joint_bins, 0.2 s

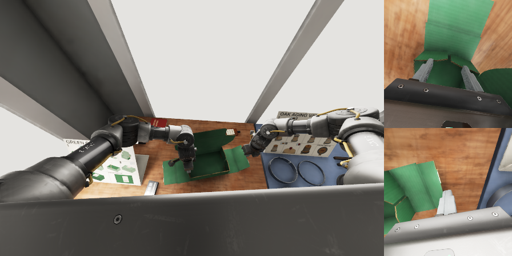R joints 64 45 -117 91 -45 -19 -55, 406 -368 65, 0 -2 -100, 13 -99 2, 0. L joints 57 1 -106 85 -71 -31 92, 355 11 83, 0 0 -100, 99 14 0, 69. Torso joints 946. Base. Camera 117 -5 848, 54 -2 -84, -5 -100 0

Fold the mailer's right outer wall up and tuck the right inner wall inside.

130 128 129 133 125 126 132 0 128 128 128 128 128 128 128 163 128 128 128 128
